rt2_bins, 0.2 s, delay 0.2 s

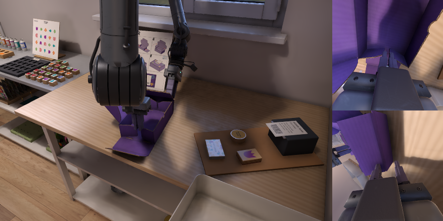R -20 -184 74, 20 61 -77, -23 -73 -64, 39. L 99 32 61, 0 0 -100, -96 28 0, 7. Base. Camera -44 768 619, 4 -83 -55, -100 -3 -3

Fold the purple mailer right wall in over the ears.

0 130 134 125 109 134 128 164 128 128 128 128 128 128 231 128 128 128
